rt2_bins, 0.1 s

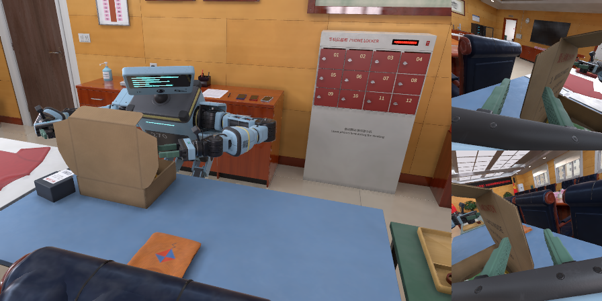R 609 -266 1035, 57 82 0, 82 -57 0, 56. L 608 243 1033, 58 -82 1, -82 -58 -1, 55. Base. Camera 1577 818 1536, -87 -28 -41, -32 95 1

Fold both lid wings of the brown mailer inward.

0 133 135 128 128 128 128 125 133 120 129 128 128 128 127 128 128 128
